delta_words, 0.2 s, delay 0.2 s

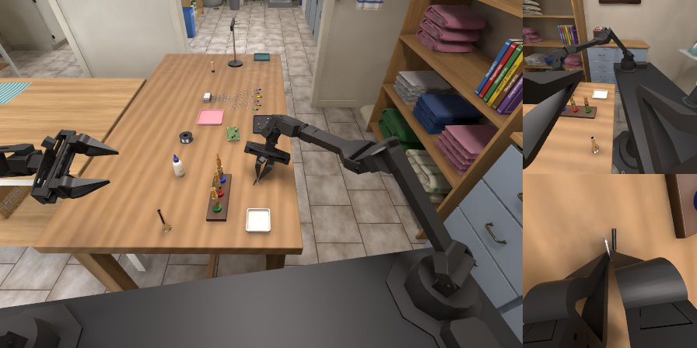R -6 635 625, -29 93 -23, -96 -26 13, 4. L -304 356 375, 99 13 6, 3 24 -97, 66. Camera 649, 0 71 71, 100 0 0

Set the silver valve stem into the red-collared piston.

R down 1 tipaway 0 open 4 L right 0 tipaway 0
